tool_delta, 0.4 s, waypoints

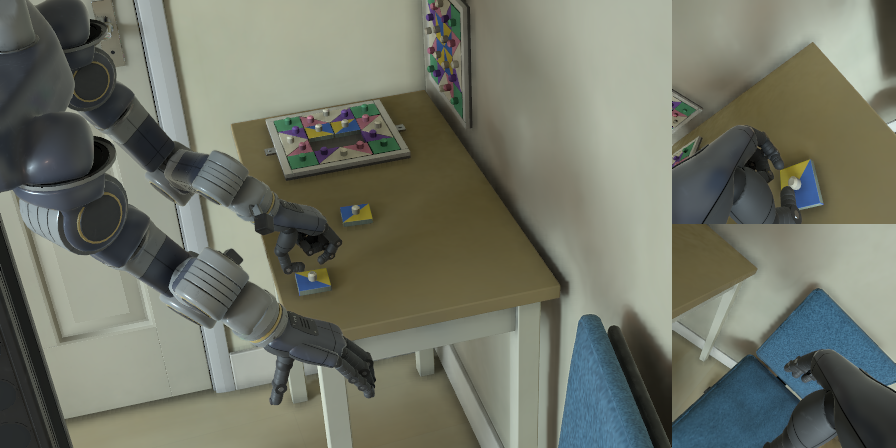R -103 909 1028, 0 100 0, 98 0 21, 96, tips 15 -12 123, 21 106 124, 4 106 125, -13 107 122, -28 104 102. L -128 970 1392, 4 100 2, -92 4 -40, 12, tips 17 -28 107, 17 -66 108, 7 -43 74, -10 -40 66, -21 -39 59. Base. Camera 1001, -5 54 84, 100 9 0

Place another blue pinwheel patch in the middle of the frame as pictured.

R500500500 L500501518500500500500t500500500i500501500m500500500r500500500l500500500 B500500500
